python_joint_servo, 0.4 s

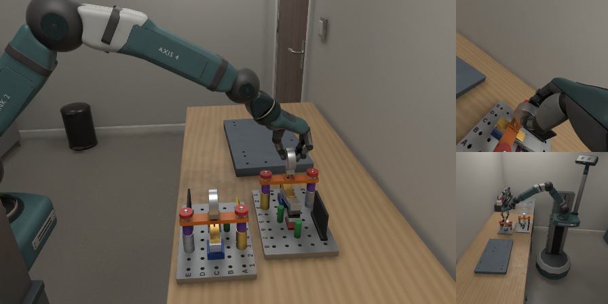R joints 79 34 86 19 13, 216 -662 176, 15 -6 -99, 2 -100 7, 15, tips 16 31 124, 21 60 125, 3 60 125. Torso joints 620. Base. Camera -560 -473 596, 89 -4 -46, -5 -100 -2
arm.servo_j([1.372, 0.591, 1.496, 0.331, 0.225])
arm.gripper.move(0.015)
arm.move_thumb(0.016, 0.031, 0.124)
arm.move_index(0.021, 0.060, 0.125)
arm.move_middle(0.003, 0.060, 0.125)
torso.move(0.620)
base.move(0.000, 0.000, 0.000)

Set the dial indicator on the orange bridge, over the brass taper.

arm.servo_j([1.372, 0.604, 1.502, 0.314, 0.225])
arm.gripper.move(0.000)
arm.move_thumb(0.017, 0.045, 0.120)
arm.move_index(0.020, 0.051, 0.122)
arm.move_middle(0.004, 0.054, 0.123)
